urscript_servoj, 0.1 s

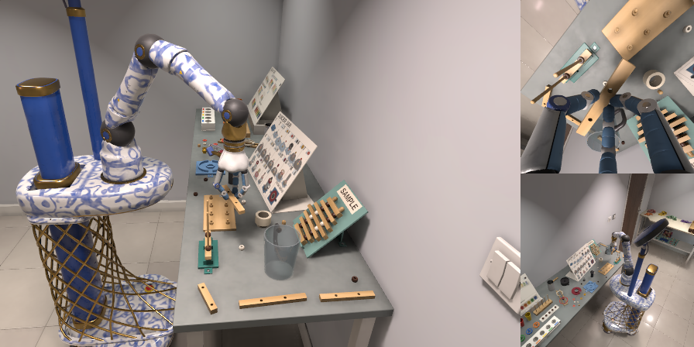R joints 33 27 -7 92 3 61 -58, 443 -299 182, 0 0 -100, 95 30 0, 14, tips 0 -21 147, 8 8 144, -9 8 144. Torso joints 573. Base. Camera 371 -1182 701, 15 88 -45, 99 -14 5
servoj([0.5747, 0.4711, -0.1193, 1.6018, 0.0607, 1.0720, -1.0151])
rq_move(230)
set_thumb([0.000, -0.021, 0.147])
set_index([0.008, 0.008, 0.144])
set_middle([-0.009, 0.008, 0.144])
set_torso([0.573])
set_base([0.000, 0.000, 0.0000])

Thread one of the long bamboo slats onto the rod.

servoj([0.6110, 0.4330, -0.1739, 1.6077, 0.0802, 1.1077, -0.9179])
rq_move(255)
set_thumb([0.000, -0.012, 0.143])
set_index([0.005, 0.001, 0.141])
set_middle([-0.006, 0.003, 0.141])
set_base([0.000, 0.000, 0.0001])
